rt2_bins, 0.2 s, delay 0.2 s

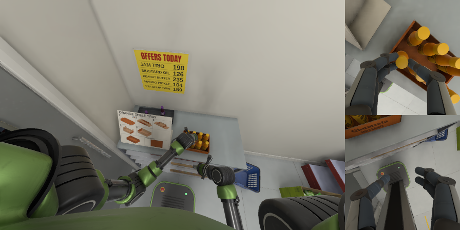R 263 -159 161, 15 -15 -98, -25 -96 11, 53, tips 0 -36 145, 12 34 147, -12 34 147. L 472 -45 117, 30 14 -95, 50 -86 3, 16, tips 0 17 145, 12 -17 146, -12 -16 146. Base. Camera 103 11 948, 57 9 -82, 16 -99 0

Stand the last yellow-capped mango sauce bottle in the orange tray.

0 128 128 128 128 128 128 147 128 128 128 128 128 128 128 128 128 128 128 128 128 128 128 252 128 129 129 128 127 129 128 127 128 128 128 128
